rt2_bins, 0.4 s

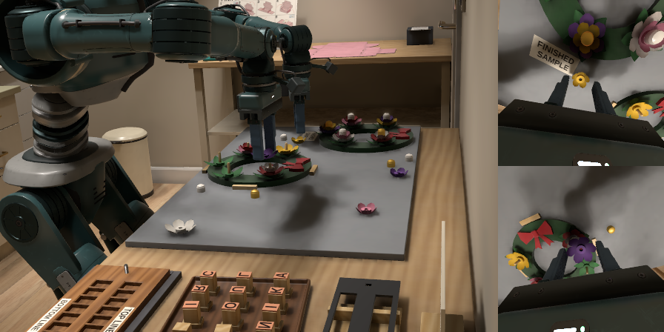R 391 -25 87, 1 0 -100, -15 -99 0, 54. L 405 292 55, 0 0 -100, 25 -97 0, 44. Base. Camera 701 -1291 453, -25 92 -29, 97 24 -7

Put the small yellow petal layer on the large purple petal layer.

0 74 169 126 128 128 141 131 128 128 128 128 128 128 153 128 128 128
